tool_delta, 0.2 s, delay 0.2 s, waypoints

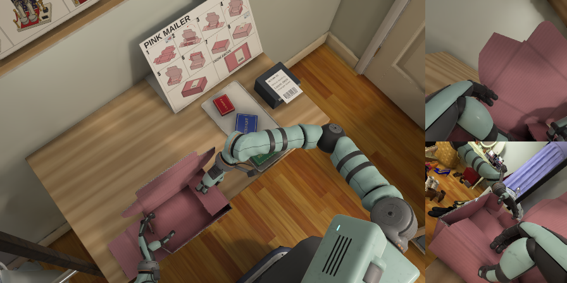R -9 1289 353, -8 100 -6, -82 -10 -57, 33, tips 14 16 105, 18 60 106, 3 63 105. L -158 1282 231, 63 10 77, 77 2 -63, 68, tips 12 2 105, 18 -80 105, 2 -78 105. Base. Camera 2222, 0 93 37, 100 0 0

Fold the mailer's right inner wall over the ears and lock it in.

R499498500501500500485t499504500i500497500m500499500 L490500501501501500501t500501499m495497500 B500500500
